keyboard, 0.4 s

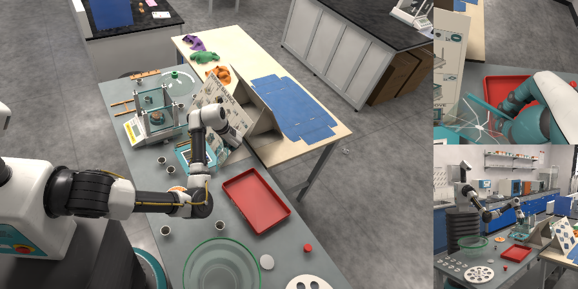R 101 881 737, -18 98 13, 98 18 -5, 0, tips 15 39 124, 24 50 126, 6 51 125, -10 43 56, -22 42 51. Base. Camera 1123, 5 76 64, 100 -6 0

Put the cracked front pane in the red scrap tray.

> d30 f19 s45 k4 e13 j8
